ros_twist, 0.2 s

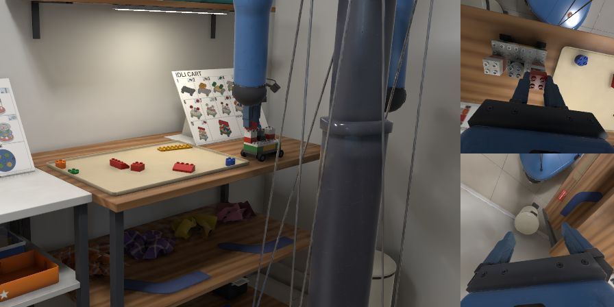R 325 -303 115, 0 0 -100, 34 94 0, 94. L 432 51 124, 0 0 -100, -42 91 0, 30. Base. Camera -1282 786 487, 90 -35 -25, -35 -94 4

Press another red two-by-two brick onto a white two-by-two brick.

right_twist: {linear: {x: 0.000, y: 0.000, z: 0.000}, angular: {x: 0.00, y: 0.00, z: 0.00}}
right_gripper: {position: 0.094}
left_twist: {linear: {x: 0.002, y: 0.001, z: -0.016}, angular: {x: 0.00, y: 0.00, z: 0.00}}
left_gripper: {position: 0.000}
cmd_vel: {linear: {x: 0.000, y: 0.000}, angular: {z: 0.00}}
